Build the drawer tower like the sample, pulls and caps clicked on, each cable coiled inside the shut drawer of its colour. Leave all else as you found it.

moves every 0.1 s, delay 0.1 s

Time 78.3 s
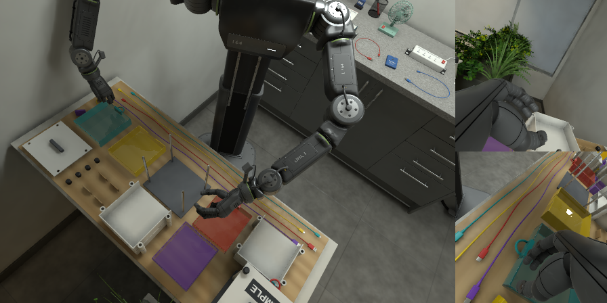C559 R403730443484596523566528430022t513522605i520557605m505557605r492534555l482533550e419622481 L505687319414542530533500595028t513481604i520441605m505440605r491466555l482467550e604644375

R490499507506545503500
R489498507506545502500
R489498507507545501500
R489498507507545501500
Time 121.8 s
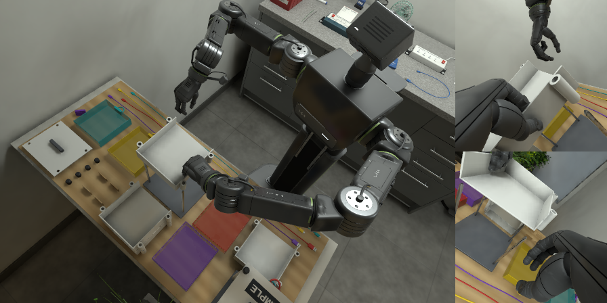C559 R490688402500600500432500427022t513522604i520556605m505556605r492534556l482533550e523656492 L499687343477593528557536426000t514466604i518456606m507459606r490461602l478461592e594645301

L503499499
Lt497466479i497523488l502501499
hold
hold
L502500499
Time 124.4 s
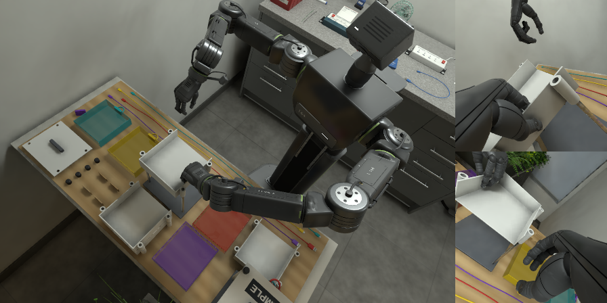C559 R490688402500600500432500427022t513522604i520556605m505556605r492534556l482533550e523656492 L499702343483597517558524422000t513466604i518456606m502459606r489461602l478460591e590648304

L502540500t497466480m502508496l500499501
L502543500
L502544500500500500500
L502547500500500499500
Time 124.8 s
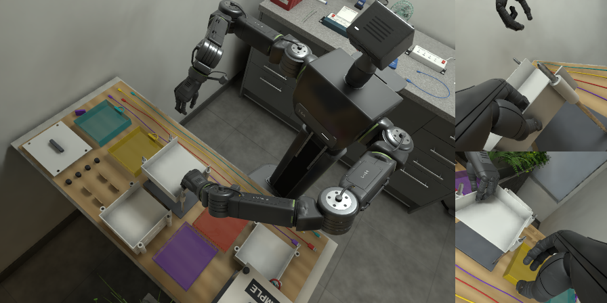C559 R490688402500600500432500427022t513522604i520556605m505556605r492534556l482533550e523656492 L499714343483597517558524422000t513466604i518456606m502459606r489461602l478459592e589654305

L502546499
L502546500499500499500
L502545500
L502539500
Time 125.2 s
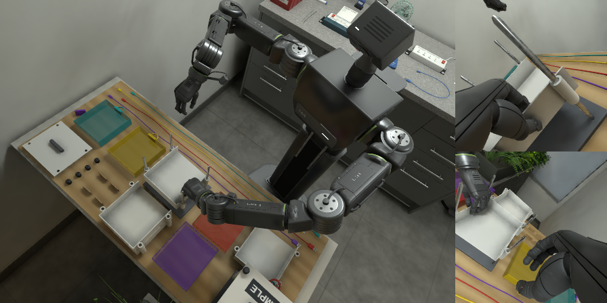C559 R490688402500600500432500427022t513522604i520556605m505556605r492534556l482533550e523656492 L499731343484597517558523422000t513466604i518456606m502459606r489461602l478459592e586667308

L502533500
L502524500500500500500
L502516500
L501508500t496467479m502509494l500501499
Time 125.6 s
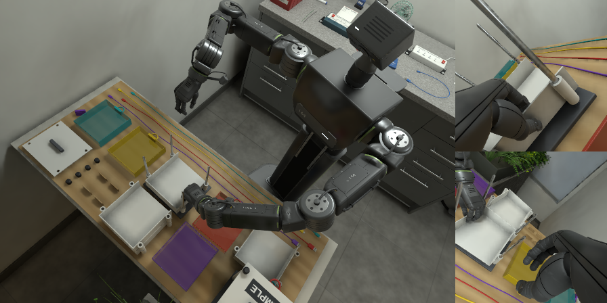C559 R490688402500600500432500427022t513522604i520556605m505556605r492534556l482533550e523657492 L499740343485597517558522422000t513466604i518456606m502459606r489461602l478459592e586673311

L501504500
hold
hold
hold
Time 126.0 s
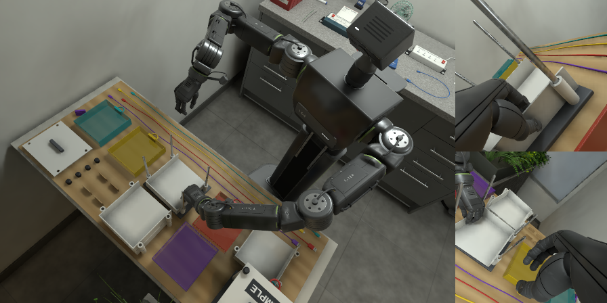C559 R490688402500600500432500427022t513522604i520556605m505556605r492534556l482533550e523657492 L499742343485597516558522422000t513466604i518456606m502459605r489461602l478460591e585675312

hold
L502499500500500500500t499474487i498519491m502507497r501503499
Lt498491497i499507498m501502499r500501500
Lt500501500i500499500m499500500r500499500l500499500
Lt499501500m499499500l500498500
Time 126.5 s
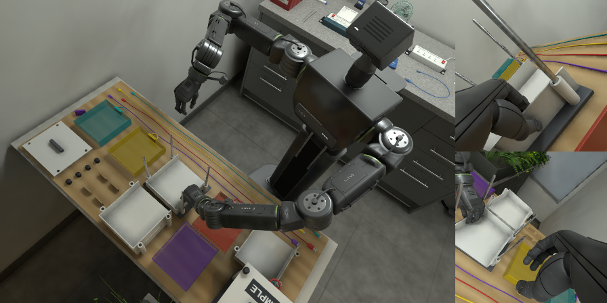C559 R490688402500600500432500427022t513522604i520556605m505556605r492534556l482533550e523656492 L499742343485598516559522422000t513467605i518455606m503458606r489460603l478460591e585675312

Lt499501499i500498499m499498499r500497500l500497500
Lt499502499i500498499m500497499r500497500l500497500
Lt499505500i500493500m500493500r500493500l499493500
Lt499509500i500491500m500490500r500490500l499490501
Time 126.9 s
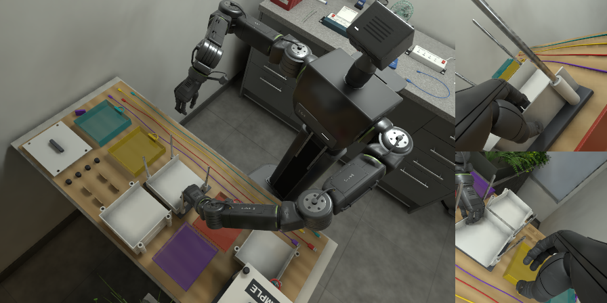C559 R490688402500600500432500427022t513522604i520556605m505556605r492534556l482533550e523656492 L499742343485598516558522422002t513469604i518453606m502456605r489458602l478457591e585675312

Lt500506500i500494500m501492500r500491500
Lt500502500r500493500l500493501
hold
hold
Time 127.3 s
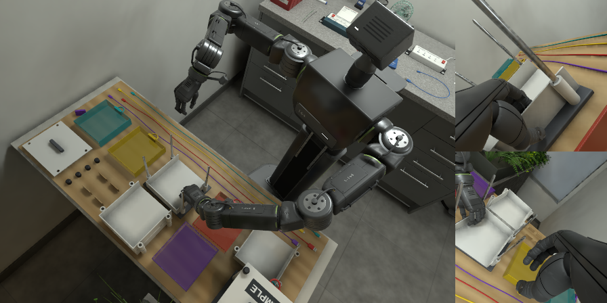C559 R490688402500600500432500427022t513522604i520556605m505556605r492534556l482533550e523656492 L499742343485598516558522422018t513476604i518446606m503447605r489447602l477447592e585675312

L502495500t500504500i500496500m500495500r500495500l500494500
L502490500r500495500
L502479500
L502467500
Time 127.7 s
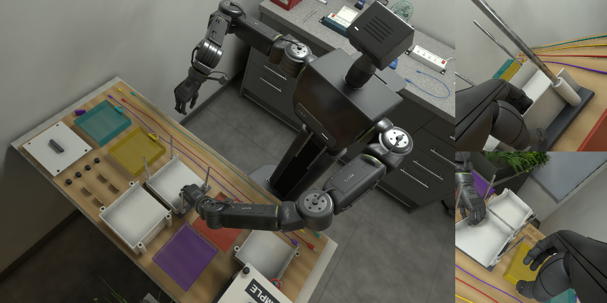C559 R490688402500600500432500427022t513522604i520556605m505556605r492534556l482533550e523656492 L499741343485598516558522422023t512478604i518443605m503443605r489443602l477441592e585674311

L502452500
L502441500
L502432500
L502427500
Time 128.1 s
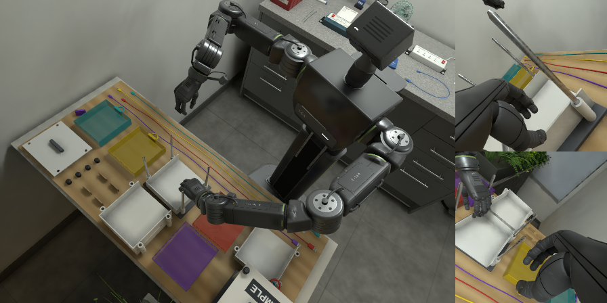C559 R490688402500600500432500427022t513522604i520556605m505556605r492534556l482533550e523656492 L499726343485598516558522422026t512480604i518442606m503441605r489441602l477440592e587663307

L504427499
L508432496
L518446488500499499500
L529462481500498499500
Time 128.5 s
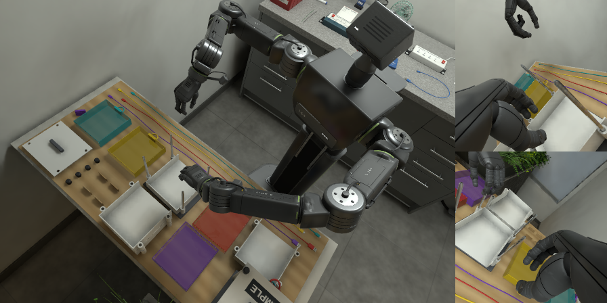C559 R490688402500600500432500427022t513522604i520556605m505556605r492534556l482533550e523656492 L500701342485598516559522422026t512480604i518442606m503441605r489441602l477440592e590647304

L541484470500497499500
L551501463500497499500
L557515459500497499500e551498468
L559522458500497499500
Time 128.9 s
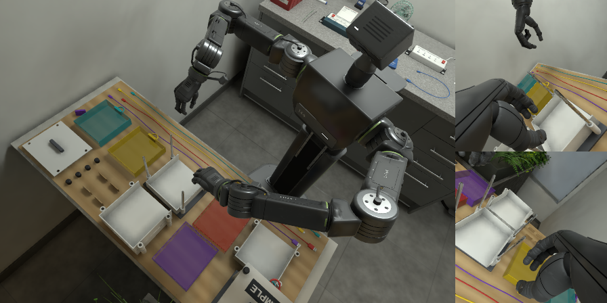C559 R490688402500600500432500427022t513522604i520556605m505556605r492534556l482533550e523656492 L512692333485598515561521424026t512480604i518442606m503441605r489441602l477440592e603639295

L559525458500496499500
L559527457500496498500
L560527457499496498500
L560527457499496498500
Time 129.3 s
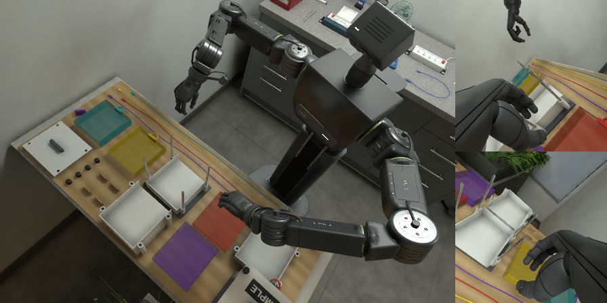C559 R490688402500600500432500427022t513522604i520556605m505556605r492534556l482533550e523657492 L533700319485598514565521427026t512480604i518442606m503441605r489441602l477440592e623641286

L560527457499496498500
L560527457500497498500
L559528457500497498500
L559529458500497499500
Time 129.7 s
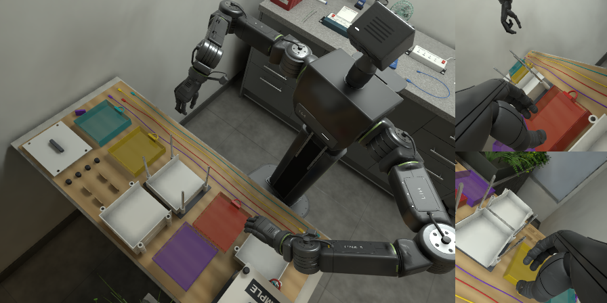C559 R490688402500600500432500427022t513522604i520556605m505556605r492534556l482533550e523657492 L553709304486598513569519430026t512480604i518442606m503441605r489441602l477440592e644646282

L556529460499496499500
L553529463499496498500
L544526469499497498500
L533521477
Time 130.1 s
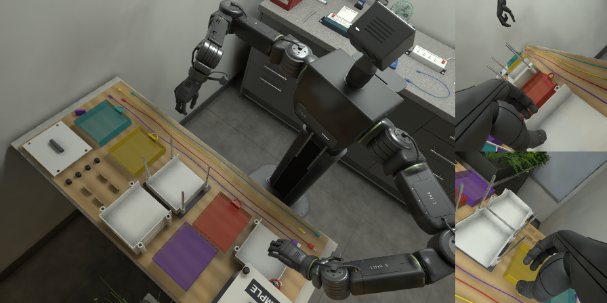C559 R490688402500600500432500427022t513522604i520556605m505556605r492534556l482533550e523657492 L573719290486598512572519433026t512480604i518442606m503441605r489441602l477440592e661653283

L520514486
L511507493
hold
hold
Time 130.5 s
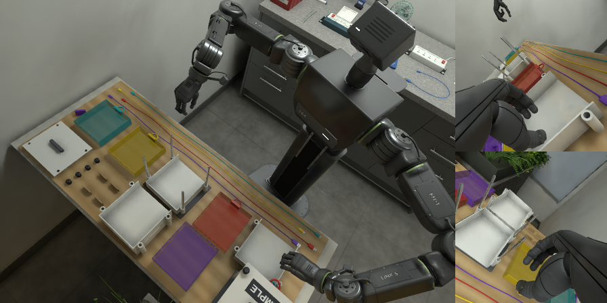C559 R490688402500600500432500427022t513522604i520556605m505556605r492534556l482533550e523657492 L582725283487598512573518434026t512480604i518442606m503441605r489441602l477440592e666656284

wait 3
L500500501
L499500502
hold
hold
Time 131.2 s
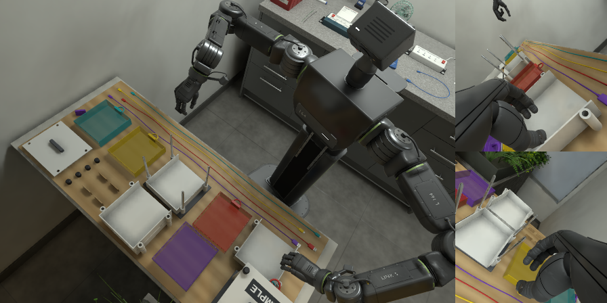C559 R490688402500600500432500427022t513522604i520556605m505556605r492534556l482533550e523657492 L582725283487598512573517434026t512480604i518442606m503441605r489441602l477440592e666656284

hold
hold
L501503500500499500500
L501508500
L501516500
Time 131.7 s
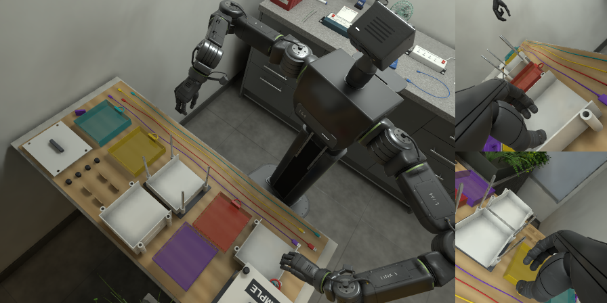C559 R490688402500600500432500427022t513522604i520556605m505556605r492534556l482533550e523657492 L582725283487598512573517434026t512480604i518442606m503441605r489441602l477440592e666656284

L501523501
L501529500
L501532500
L501530500
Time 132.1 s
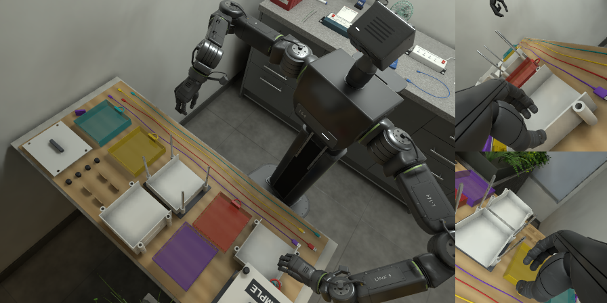C559 R490688402500600500432500427022t513522604i520556605m505556605r492534556l482533550e523657492 L582733283487598512574517435026t512480604i518442606m503441605r489441602l477440592e663658283

L501525501
L501518501
L501511501
hold
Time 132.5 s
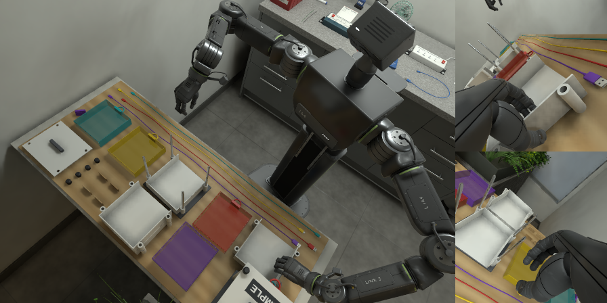C559 R490688402500600500432500427022t513522604i520556605m505556605r492534556l482533550e523657492 L582742283487598512574517435026t512480604i518442606m503441605r489441602l477440592e660662283

hold
hold
Lt500498500i500504500m500503500r500503500l500503500
Lt500495500i500506500m500505500r500505500l500505500
Li500506500m500505500r500505500l500505500
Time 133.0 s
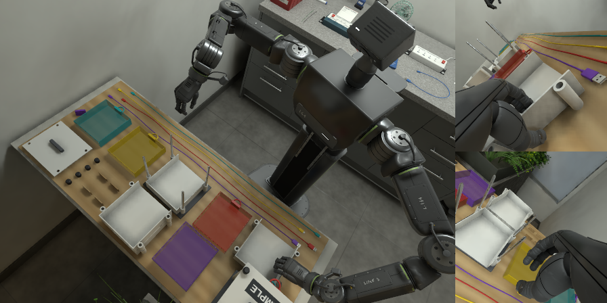C559 R490688402500600500432500427022t513522604i520556605m505556605r492534556l482533550e523657492 L582744283487598512574517435025t512479604i518443606m503442605r489441602l477440592e659662282

Lt500496500i500506500m500505500r500506500l500505500
Lt500497500i500506500m500505500r500506500l500506500
Lt500497500i500506500m500505500r500506500l500506500
Lt500496500i500506500m500505500r500506500l500506500
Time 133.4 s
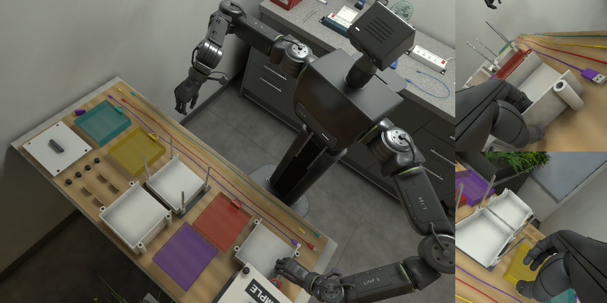C559 R490688402500600500432500427022t513522604i520556605m505556605r492534556l482533550e523657492 L582744283487598512574517435013t513474604i518450606m503448605r489449602l476447592e659662282

Lt500496500i500506499m500505500r500506500l500506500
Lt500496500i500505499m500505500r500506500l500505500
Lt500496500i500502499m500505500
Lt500496500
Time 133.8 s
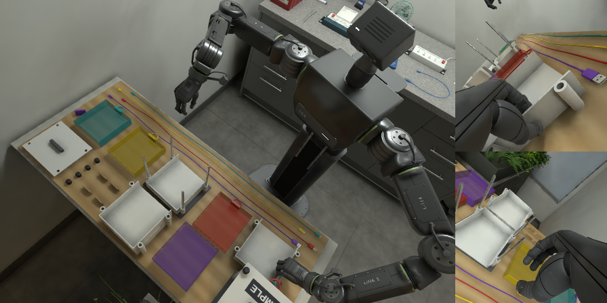C559 R490688402500600500432500427022t513522604i520556605m505556605r492534556l482533550e523657492 L582744283487598512574517435003t513470604i518456606m503455606r489456603l476454592e659662282

Lt501488496i499508497m501503498r501503499l501505500
Lt503475488i498516493m501506496r501505498
Lt505466479i498521489m501509494r501506497l501504499
Lr501506497l502504498
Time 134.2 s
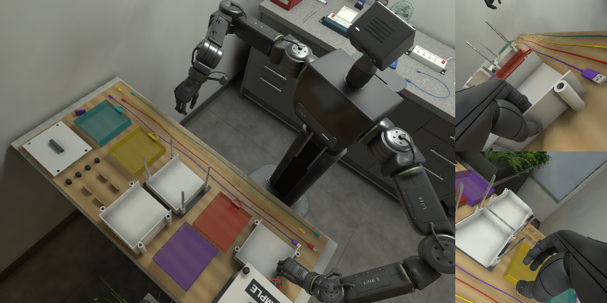C559 R490688402500600500432500427022t513522604i520556605m505556605r492534556l482533550e523657492 L582744283487598512574517435000t513468604i518457605m503457605r490458603l476458593e659662282

Lt504467480i497522489m501510495
Li498523488l501501499
L501498501501501501500
L501497500501503502500m501509495
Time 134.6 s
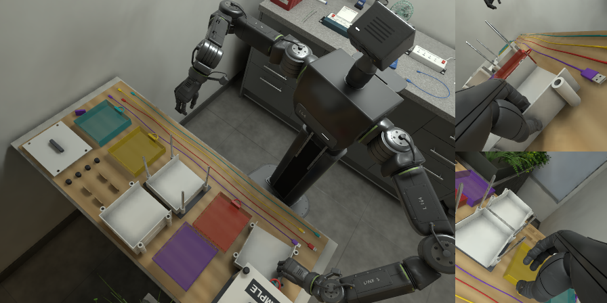C559 R490688402500600500432500427022t513522604i520556605m505556605r492534556l482533550e523657492 L582744283487598512574517435000t514466604i518456606m503458605r490460602l477460591e659662282

L501496501503505504500r501503498
L502493501504506505500l499499500
L503488502505507505500m502508495r500502499l500500501
L503482502505508505500
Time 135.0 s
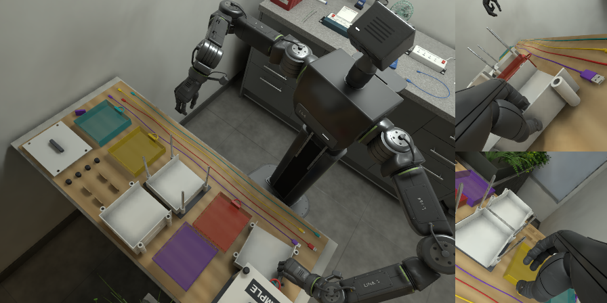C559 R490688402500600500432500427022t513522604i520556605m505556605r492534556l482533550e523657492 L582743283484598515570522432000t514466604i518456606m502459605r490460601l477460591e659663282

L502473503505508505500
L501463504504506504500l501502499
L500453505503504503500
L499446505
